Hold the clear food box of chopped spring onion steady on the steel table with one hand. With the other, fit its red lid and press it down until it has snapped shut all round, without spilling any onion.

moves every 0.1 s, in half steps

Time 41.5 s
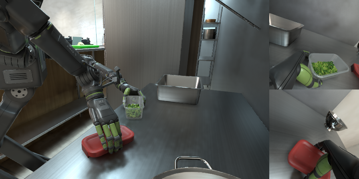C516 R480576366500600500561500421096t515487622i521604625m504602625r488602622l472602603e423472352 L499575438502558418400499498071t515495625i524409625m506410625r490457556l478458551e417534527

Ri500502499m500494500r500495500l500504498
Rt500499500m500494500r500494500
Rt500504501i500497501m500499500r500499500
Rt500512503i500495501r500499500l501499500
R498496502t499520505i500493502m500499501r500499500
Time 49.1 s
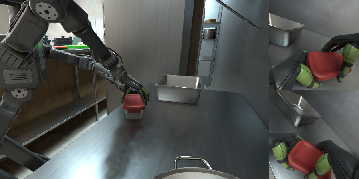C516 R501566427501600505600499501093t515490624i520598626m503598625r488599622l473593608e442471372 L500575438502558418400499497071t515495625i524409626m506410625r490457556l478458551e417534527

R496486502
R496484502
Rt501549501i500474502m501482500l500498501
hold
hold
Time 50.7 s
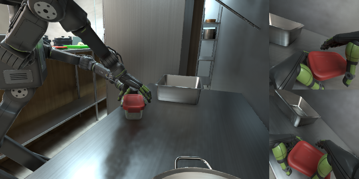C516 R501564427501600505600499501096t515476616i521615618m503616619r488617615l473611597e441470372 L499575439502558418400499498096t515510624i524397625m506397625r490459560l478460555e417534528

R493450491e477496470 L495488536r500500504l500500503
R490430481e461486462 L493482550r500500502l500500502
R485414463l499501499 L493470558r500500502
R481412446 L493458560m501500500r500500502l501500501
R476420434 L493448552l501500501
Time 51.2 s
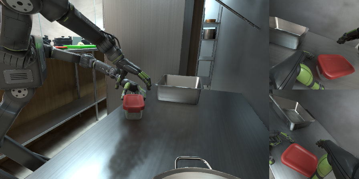C516 R499548420501600505600499501096t515477617i521617617m503617619r488617615l472614595e429467360 L499571450502558418400500498096t515510624i524397625m506397625r490459564l478460558e414531539

R474434429 L494446542
R479454444 L496456526r500501501
R487472465 L497470516
R493488485 L497486508
L499494506
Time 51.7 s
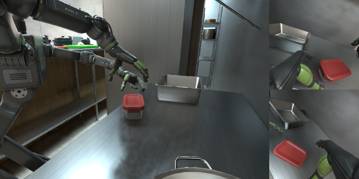C516 R494535406501600506600499502096t515477617i521617617m503617619r488617615l472614595e417471349 L498560458502558418400500498096t515510624i524397625m507397625r490460566l479460559e413527545

hold
R498496500
hold
hold
R496498502
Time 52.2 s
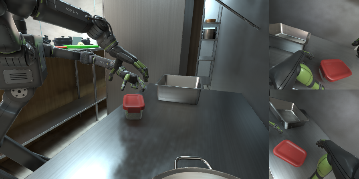C516 R494535406500600505600499502096t515477617i521617617m503617619r488617615l472614595e417471349 L499560458502558418400500498096t515510624i524397625m507397625r490460566l479460559e413527545

hold
hold
hold
hold
hold
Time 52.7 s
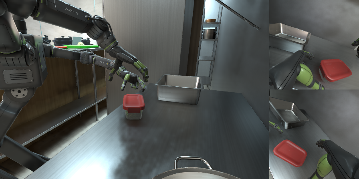C516 R494535406500600505600499502096t515477617i521617617m503617619r488617615l472614595e417471349 L499560458502558418400500498096t515510624i524397625m507397625r490460566l479460559e413527545

hold
hold
hold
hold
hold
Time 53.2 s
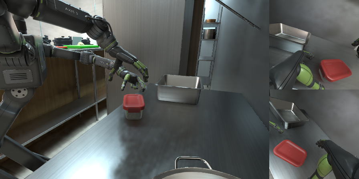C516 R494535406500600505600499502096t515477617i521617617m503617619r488617615l472614595e417471349 L499560458502558418400500498096t515510624i524397625m507397625r490460566l479460559e413527545

done
